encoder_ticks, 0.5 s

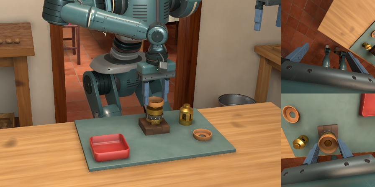R joints 102 51 -110 104 -85 78 -116, 457 -239 117, 1 0 -100, -21 -98 0, 54. L joints 121 36 -106 80 -67 97 -138, 512 210 312, 0 0 -100, 0 -100 0, 110. Torso joints 371. Base. Camera 1346 -964 605, -74 56 -38, 59 81 3
3212,2626,798,3234,1079,2933,729,54,3420,2457,843,2958,1291,3151,479,110,371,0,0,2048

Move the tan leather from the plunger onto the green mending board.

3178,2555,810,2994,1115,2938,559,52,3419,2458,843,2960,1291,3150,479,110,372,0,0,2048
